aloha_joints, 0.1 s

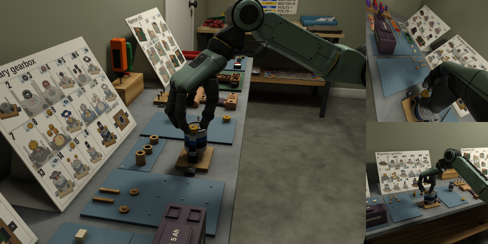R joints 10 5 112 12 -82 -18, 582 -26 110, 0 0 -100, 98 17 0, 26, tips 20 33 149, 31 79 150, 8 78 150, -13 48 80. Torso joints 766. Camera 753 659 437, -19 -89 -42, -98 21 0
[0.173, 0.079, 1.958, 0.206, -1.426, -0.313, 0.22, 0.020, 0.033, 0.149, 0.031, 0.079, 0.150, 0.008, 0.078, 0.150, -0.013, 0.048, 0.080, 0.766]

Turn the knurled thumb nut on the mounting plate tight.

[0.188, 0.086, 1.940, 0.252, -1.429, -0.379, 0.22, 0.020, 0.034, 0.149, 0.030, 0.078, 0.150, 0.008, 0.079, 0.150, -0.013, 0.048, 0.080, 0.766]
